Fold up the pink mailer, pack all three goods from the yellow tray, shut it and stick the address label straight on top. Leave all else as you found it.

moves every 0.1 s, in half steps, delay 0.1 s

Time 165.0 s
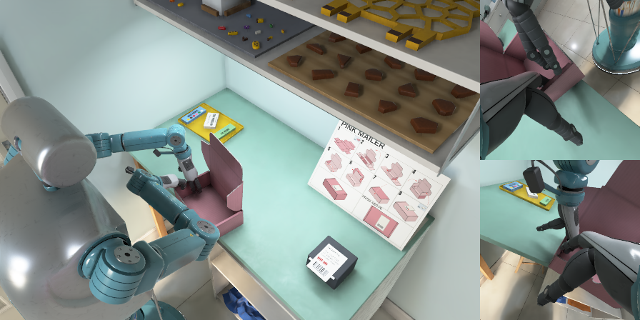C547 R428769464480596520581505558096t515487623i521606624m504607625e469727388 L443783489485594531442466574096t515512623i521402626m504392625e370727483

R501516501 Li499506501m500489498
R501518501i499499500 Li499505500m501490498
R503520500 Li500505501
R503520500
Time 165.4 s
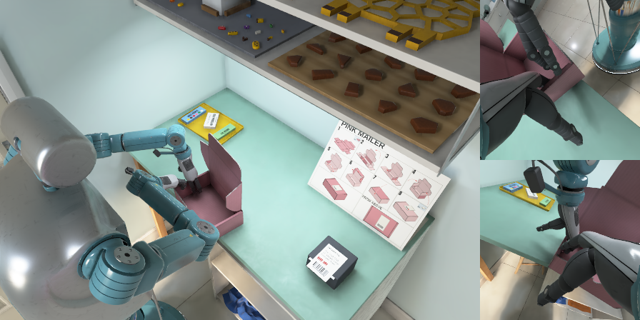C547 R428770464480596521581504558096t515487623i521607624m504607625e469728388 L443783489484594531442466574096t515512623i520402626m504392625e370727483

Li500508502
Ri499498501 Li500506501m501491499
hold
Ri499497501 L497516503i499505501m501491499
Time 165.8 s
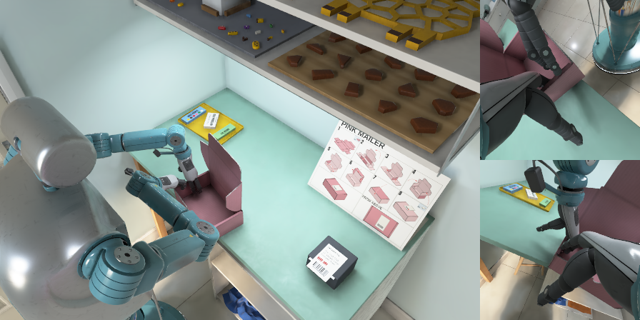C547 R427770464481596521581503558096t515487623i521607624m504607625e469728388 L443783489484594531442466574096t515512623i521402626m504392625e370727483

Lm501491499
R504516501i499497501 Lm501492499
R504506501
R503492500 Li500505501
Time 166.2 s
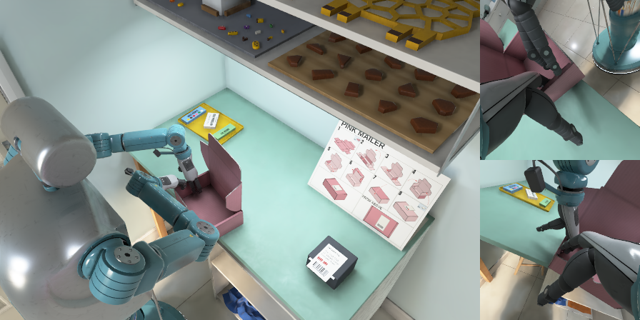C547 R428770464481596521581503558096t515487623i522607624m504607625e469728388 L443783489484594531442466574096t515512623i521402626m504392625e370727483

R503480500i499497501
R506474497493500504500e510484507 L497514500i500504501m501493500
R517476489489500503500i500501499e523474509 L500502497
R528482480484500501500e534468506 L504486490m500493500
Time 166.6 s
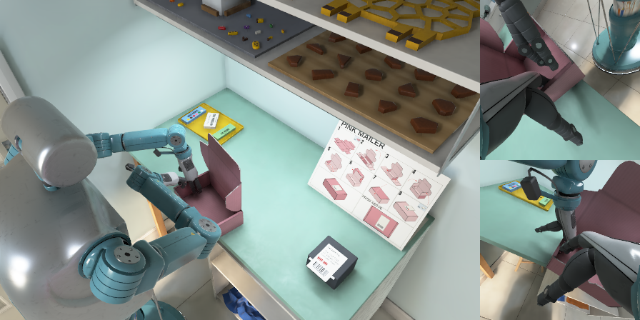C547 R429766463479596517581508558096t515487623i521603625m504607625e470726388 L443783489484594531442466574096t515512623i521401626m504392625e370727483

R538488473480500500500e533472499 L513470479i499504500
R541492468479498498500e528480492 L519452470i500497499m500502500
R543492466477498500500i500501500e526484489 L514428478i500491498m500506500
R544494468477500500500e526486489 L504410496496496501500i500491498m500507500
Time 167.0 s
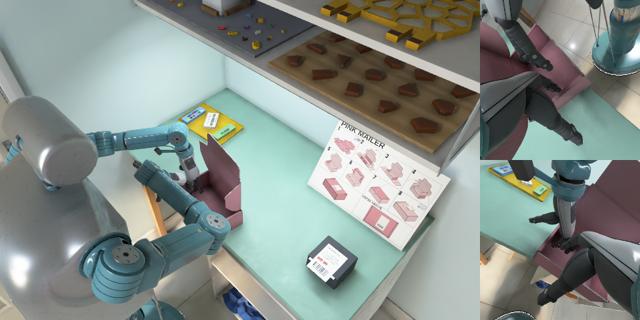C547 R437763456479598503581515557096t515487623i521605624m504607625e476721388 L445775484482593532443464574096t515512623i521403626m505388625e372725483

R544502471477500500500 L487422515482480504500i500494498
R543512472476498498500 L474448528467462504500
R543524478477496500500 L470468535460454505500
R538534485479496501500 L467482538458452505500
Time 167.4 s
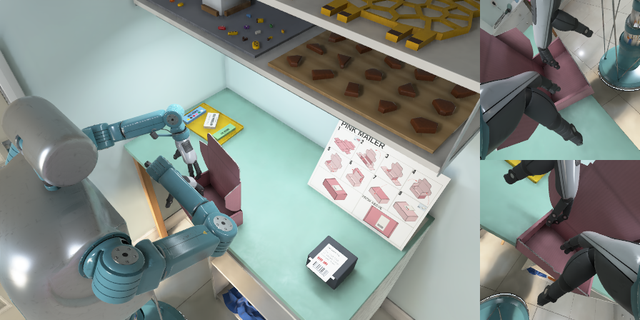C547 R446764449479597486580525554096t515487623i521606624m504607625e481718386 L442760487476596513430474567096t515512623i521398626m505393625e372721487

R534544489480496503500 L469488539458452505500
R530548493482496501500 L469492539458452505500
R526544495484496501500 L474494539458452505500
R523538495487496501500 L478498541460452505500
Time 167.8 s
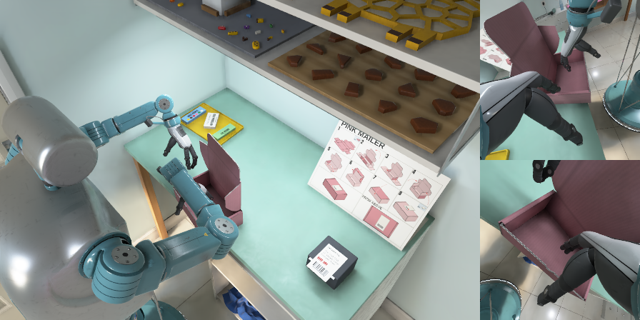C547 R453773447479594472578534552096t515487623i521606624m504607625e482719384 L435757494475593473411489544096t515512623i521399626m505393625e366721488

R516532496490498501500 L487502541460454505500
R510526496494500500500 L493506541459452504500
R506520500497500500500 L497508542459452504500
R503520500 L500510542460452502500
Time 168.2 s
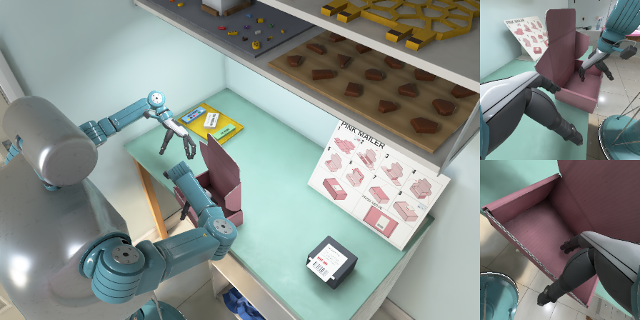C547 R456779446478591466577538551096t515487623i521606624m504607625e481720384 L433757502488578439401495512096t515512623i521399626m505393625e363721488

R500520500 L514512537460452500500
R501518499 L527516530460452500500
R500518500 L542516520467456498500
R500520500 L551516512476464496500
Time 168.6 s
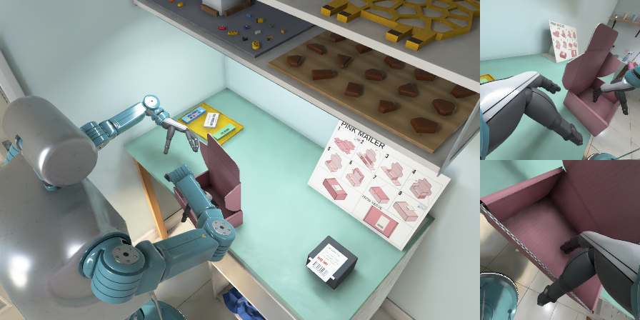C547 R457783446479592466577537551096t515487623i520605624m504606625e480722384 L438759508514557419403493478096t515512623i521399626m505393625e366722488

R500522497i502502500 L535512505489480497500
L514506503497494500500
Ri504504499m501503500
Ri504505498 L501502501500500500500
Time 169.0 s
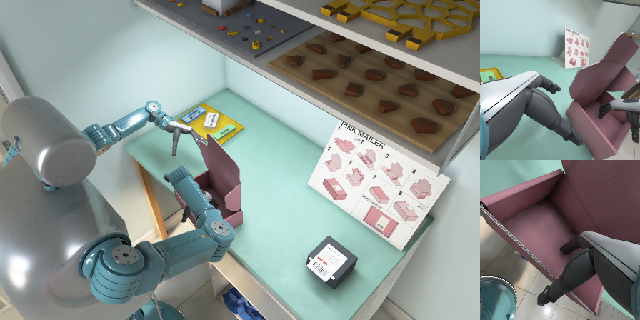C547 R457783446481593468578534552096t515487623i519602625m503604625e480722384 L444760509525550417406492467096t515512623i521399626m505393625e369723486

R500518494i505506498m501504500
hold
Ri505507498 L503500503
Ri505507497m501505499
Ri506506497
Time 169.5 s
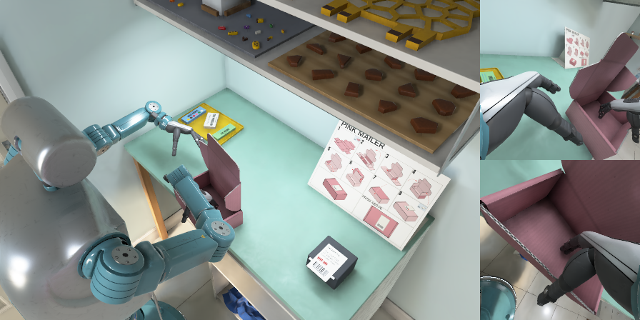C547 R457783446481593468578534552096t515487623i520603625m504605625e480722384 L444760509525550417406493467096t515512623i521399626m505393625e369723486

Ri506505498 L501502501
Ri505501501m501506500
Ri505499501m500506500 L511502483
Ri505497502m500506500 L527502456500498500500e475530483
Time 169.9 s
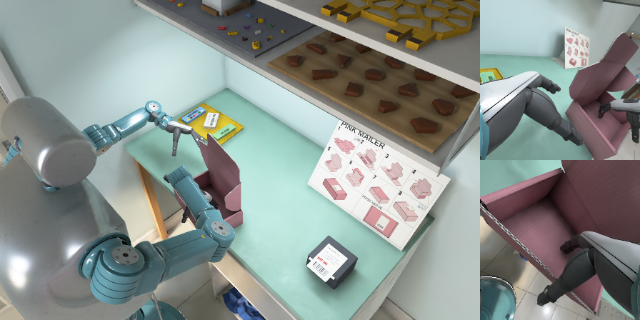C547 R457783446481593468579534552096t515487623i520603624m505605625e480722384 L444760509525550417406493467096t515512623i521399626m505393625e369723486

Ri505499500 L520504441500494500500e448546473
Rm500507499e500500503 L498504435500488500500e423552467
Rm499508499 L478504432501480499500
Ri505499500 L468502428503474497500i501495498
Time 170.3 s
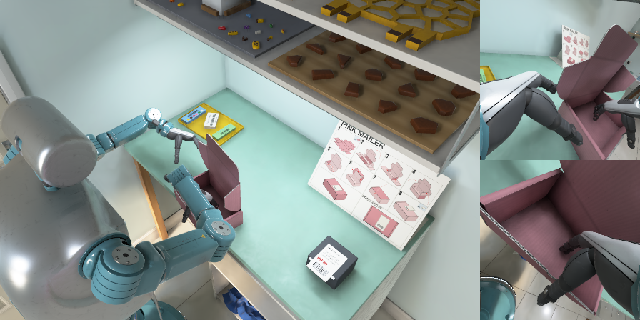C547 R457783446481593468579534551096t515487623i520602625m505604626e480721384 L447760497529551419408492462096t515512623i521398625m505393625e358732480

Ri505498501m499509499 L481502421506474497500i501495498
Ri505497501 L504502415509478497500i502497499
Ri505496501m499510498 L532502421511482497500
Ri505494501 L556502437511486497500i503499500
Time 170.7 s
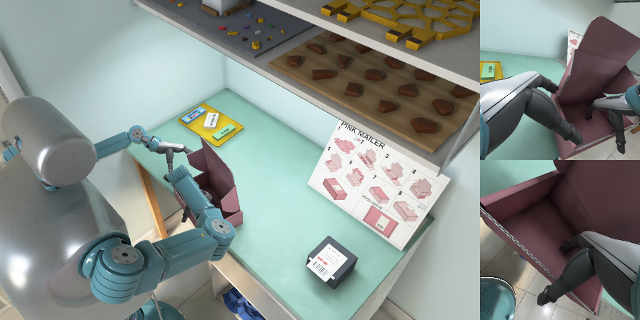C547 R457783446481593468579534551096t515487623i521602625m504604626e480721384 L444761482545554429417496445096t515512623i519394624m505393625e338739470

Ri505492502m499511498 L564502462511490497500i504501500
Ri504490503 L562500489511494500500
Ri503490503 L552502508510496502500
L547502516507498501500i501499500
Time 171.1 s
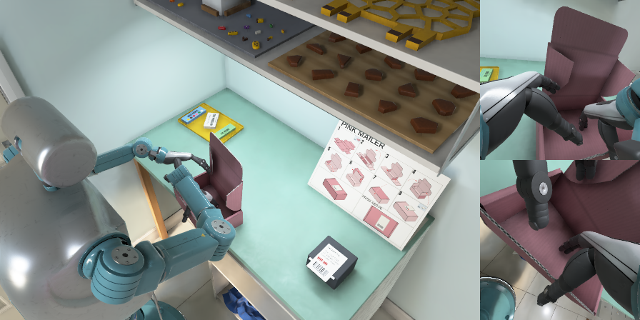C547 R457783447481593468579534551096t515487623i522600625m504607625e480721384 L455761474552559438422502437096t515512623i522396624m505393625e343744466

Rt500501500i502493501 L532502513i500499500m500499500
Rm501507499 L517502506503500500500i499502501
L506502503i498499500m500496499
Ri500494501m502505499
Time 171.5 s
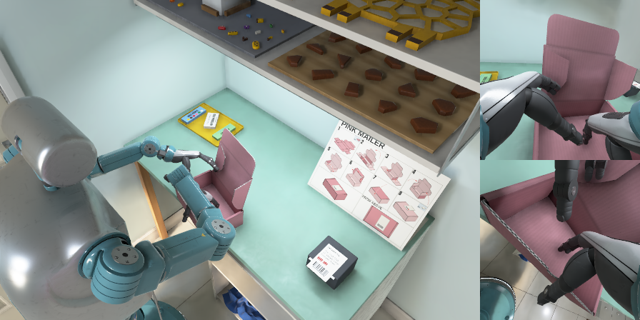C547 R457783447481593468579533552096t515488623i523597626m503609625e480721384 L461761476552562441424504436096t515512623i523395624m504397626e349744466

Ri499500500m502503500 Lm500495499
Ri498509498m503501501 Lm500495499
Ri498510498 L484502498497502500500
Ri498512498m503499502 L458500491492506500500m501494499
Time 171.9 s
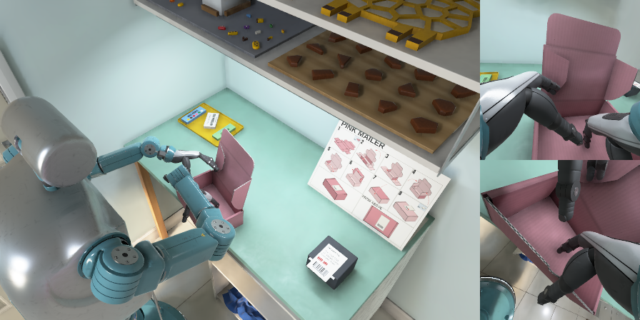C547 R457783447482593468579534552096t515488623i523593627m503611623e480721384 L461761476552562441423504436096t515512623i521395624m504396626e349744466

Ri498512497 L441500497489508500500
Ri499513495m503497502 L435500508487510498500m500501500
Ri499511495m504497502 L443502522489512500500
Ri500507496m504497502 L459500535490512501500m500503501
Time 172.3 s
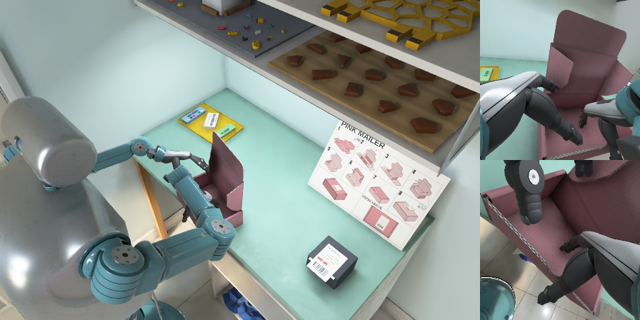C547 R457783447482593468579533552096t515488623i520605624m503610624e480721384 L450761475550557435420500439096t515512623i521394624m504390625e339742467

Ri500501500m504496503 L473500541490512501500
Ri501496503 L483500545492512500500m500501500
Ri501494503m503496503 L490500532494508500500
Rm503496502 L497500514
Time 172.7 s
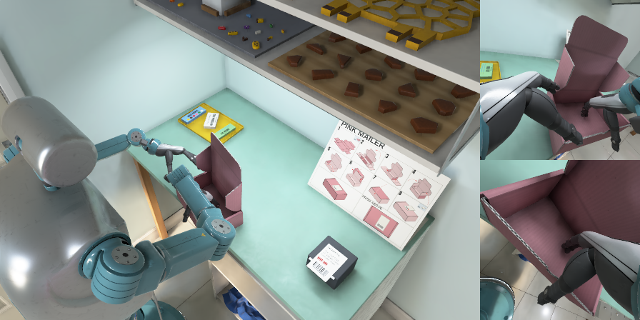C547 R458783447482593468579533552096t515488623i520610622m504609625e480721384 L443761482544552427416496447096t515512623i521394624m504393626e338739471

Ri500498501m503496502
Rm503495502
hold
hold
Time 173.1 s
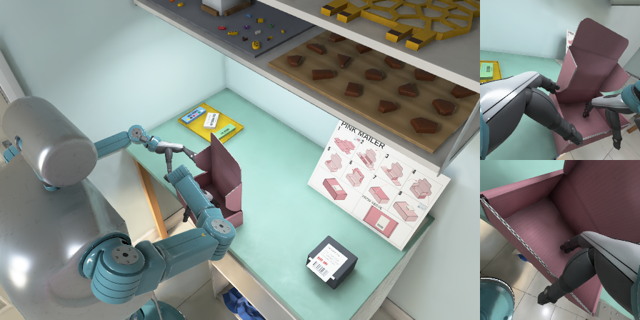C547 R458783447482593468579533552096t515488623i521606624m504608625e480721384 L443760484543551426415496448096t515512623i521394624m504394625e338738472

Rm503494502
L500502503
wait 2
Rm503494502
Rm503493502
hold
Rm503493503
hold
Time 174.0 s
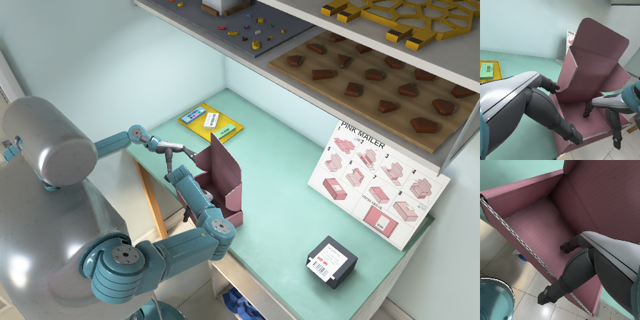C547 R458783447482593468579533552096t515488623i521606624m504608625e480721384 L443760484543552426415496448096t515512623i521394624m504394625e338738472

Rm503493503
hold
Rm503492502
hold
Le507510490
Le520526472
Rm502492502 Le532536458
Le539536454
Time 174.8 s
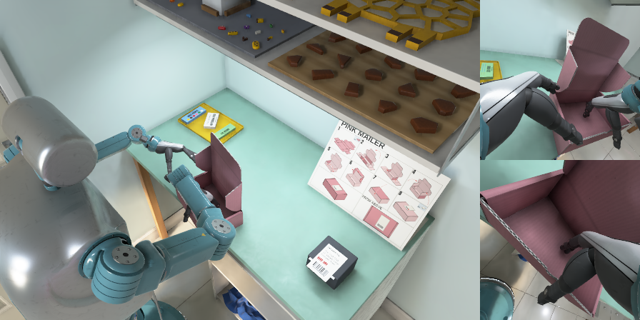C547 R458783447482593468579533552096t515488623i521606624m504607625e480721384 L443760484543551426415496448096t515512623i521394624m504394625e340741469

Le544532454
Le549528455
Rm502494502 Le553524454
Rm502495502 L500502500e544516465
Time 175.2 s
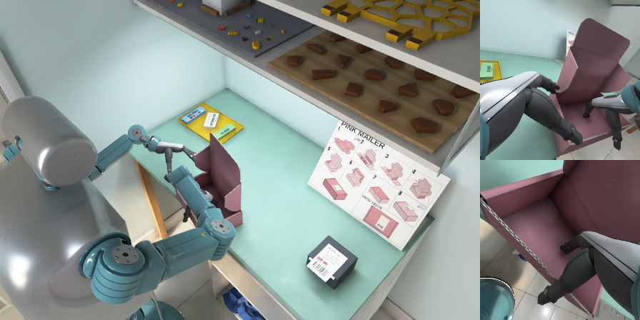C547 R458783447482593468579533552096t515488623i521606624m504605625e480721384 L442760484543551426415496448096t515512623i521394624m504394625e349748459

Le521506485
Ri501500500
Rm502496502
hold
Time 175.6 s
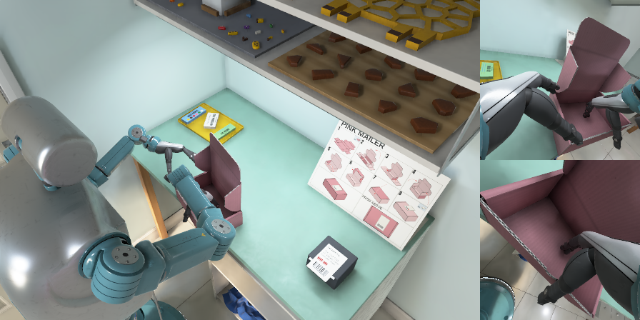C547 R458783447482593468579533552096t515488623i521606624m505604625e480721384 L442761484543552426415495448096t515512623i521394624m504394625e355750455

Ri501500500m502497502
hold
R493516493 L500500503
R490504501504506516500m501498502 L493498513
R489490514515514521500 L484494527
R496488524517514520500i500502499m502499501 L480492534
R510490530511510514500m500501499 L477492537
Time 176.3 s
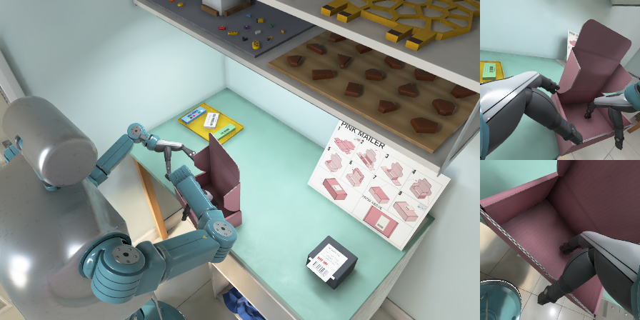C547 R456782448475593474579535550096t515488623i522604625m505603627e481722382 L441760487543552426415495448096t515512623i521394624m504394625e354749456

R515504524m499503498 L480494534
R515516516 L483494534501502501500t500498501i500502501m500503500
R508516509501496501500 L485494542516506504500t500493501i500508501m500508500
R501508504500492500500m500503500 L485494554531512509500t500488501i500512501m500513500
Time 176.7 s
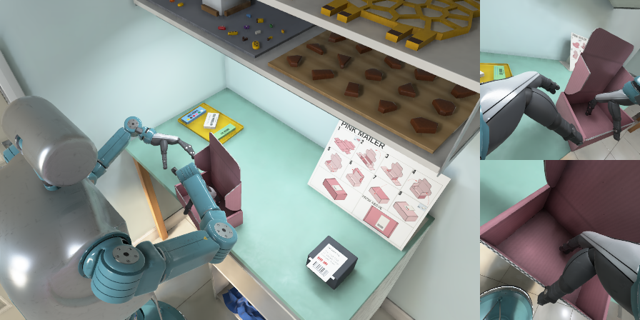C547 R458782454468593480579538548096t515488622i522602625m504603626e481722383 L436758494542552426415495448096t515512623i521394624m504394625e353747462

R497508503500490500500m500505500 L487496564541516510500t500487501i500512500m500513500
R497508503500488500500 L488496568545516512500t500496501i500501500m500500501
R497508503499486501500m501506500 L488496568548518512500t500489502i500506501m500501500
R497508503500488503500m502507499 L487496569548518512500t500504499i501503500m500503500
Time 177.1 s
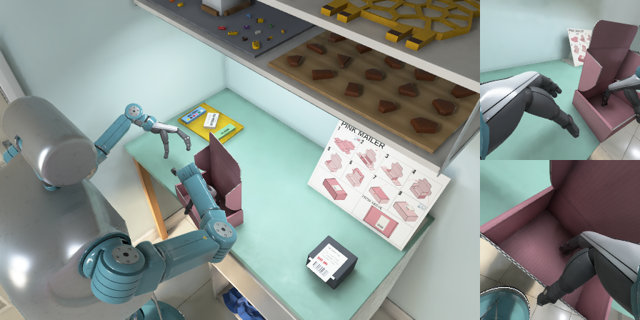C547 R459783454470593479576537554096t516487622i522602625m503603625e481722383 L433758507531573439410503457078t515500625i521407625m504407625e354740472

R496508501500488503500t499502500m503507499 L487496569547516510500t500500498m500504500
R496508501499486501500m503508499 L485496568545516512500t500504498m500503500
R496508501499486501500t499503500 L487498566547518513500t500499499
R496508501500486503500t499504501m503507500 L487498566548518512500t500497500i500503500m500502499
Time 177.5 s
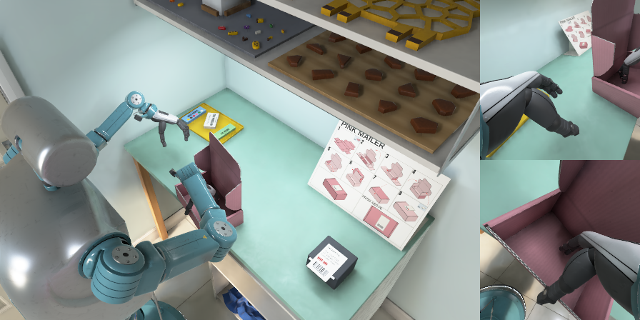C547 R458783455472593476571537560096t516488622i522602625m503605625e481721383 L429758523517592465405507471075t515499625i521410625m504409626e355732481

R496508501500488503500t499505501 L485498565547518510500t500485501i499509501m500506500
R496508501499488504500m504507500 L485500565547518510500t500498500i500499500m499500500
R497508503499486504500t498504501 L485500568547516510500m500499501
R497510503499486504500m504506499 L487502566545516512500m500497500
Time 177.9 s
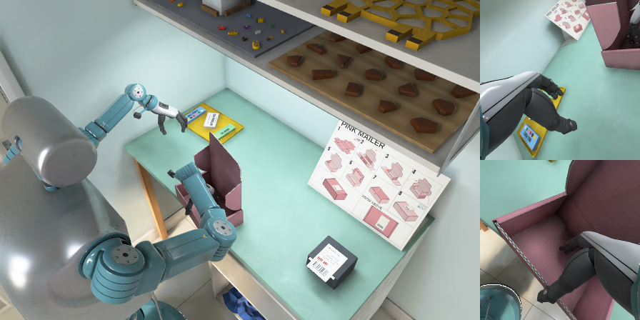C547 R457782455474593474566536565096t517491623i522602625m503606625e481721384 L426757538507600498401506487062t515491625i521415626m504413625e355726486

R499510501497486503500t497503501 L488502559542516512500i500498500
R497510500497486503500 L488502551537514509500
L493502532523508506500t500501500
Rt496504501
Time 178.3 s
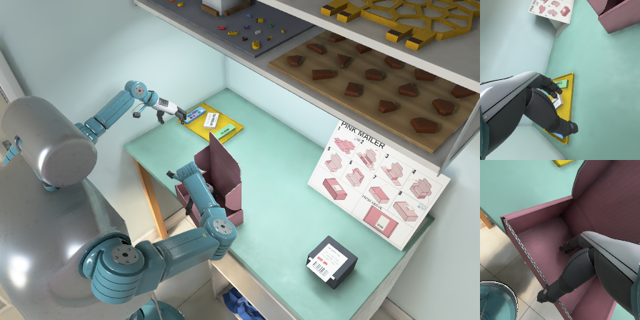C547 R457782456477593472561536571096t517490623i522602625m504608625e481720384 L422757552501596528400501500072t515496624i521410625m504410625e354723488

Rt496504500m503504500
Rt496503500m503503500
R501510499
Rm503502500
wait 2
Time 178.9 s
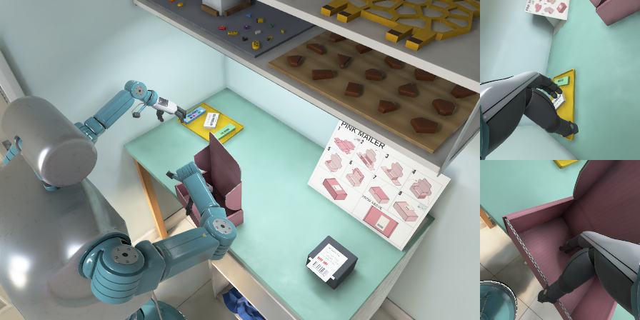C547 R457782456477593472560536571096t516491623i522602625m505608625e481720384 L422757554500595531400499501072t515497624i521410626m504410625e354723488

Rt496503500m502502501
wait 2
Rm502501500
Rt496502500m502501500
hold
L501500501
hold
Ri500503499m502500501
hold
Rt495502501
Rt495502500
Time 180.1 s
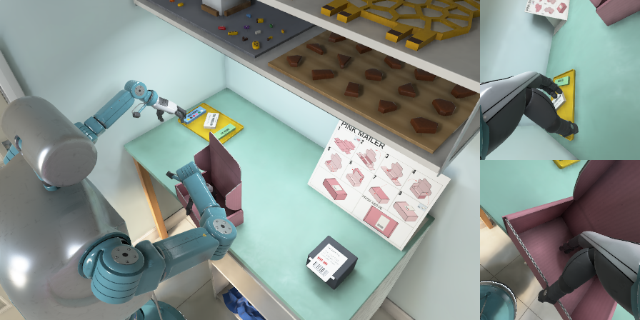C547 R457782456477593472560536571096t516491622i521603625m504607625e481720384 L422757554500595531400499501072t515497624i521410626m504410625e354723488

hold
Rm502500500
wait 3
Rm502499501
hold
hold
Rm501499501
Rm501498501
hold
Rt497502500
hold
R500504494
R496482487499498504500
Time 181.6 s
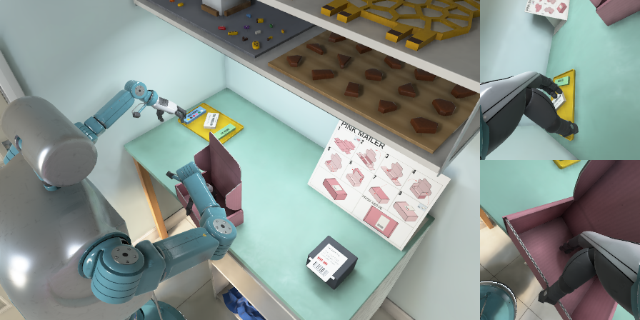C547 R457782456477593472560536572096t515491622i522604625m504607625e481720384 L422757554500595531400499501072t515497624i521410626m504410625e354723488

R490456479501496501500m502498501e526484489
R486430472510490493500t501498501m499500500e537476481
R482422467517480486500t502499501i500499500m499498499e540474475
R476432470520466483500t503499501
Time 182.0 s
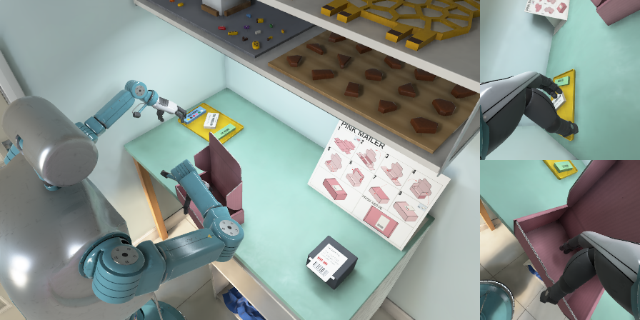C547 R455772452482595476557530576096t513491623i521604625m505605626e486718381 L422757554500595531400499501072t515497624i521410626m504410625e354723488

R473452476519456479500t502500501
R472476483514454478500i500503499
R472490491510452479500
R473498493507452479500
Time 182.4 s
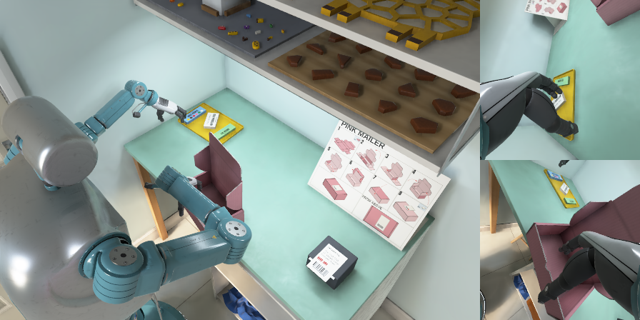C547 R450763447503599487533512594096t515490624i521599626m504603625e492713378 L422757554500595531400499501072t515497624i521410626m504410625e354723488

R473500493510452479500
R475504491510452479500e510484499
R477508488509452480500t500501500i500501499m500498500
R483514486507452485500
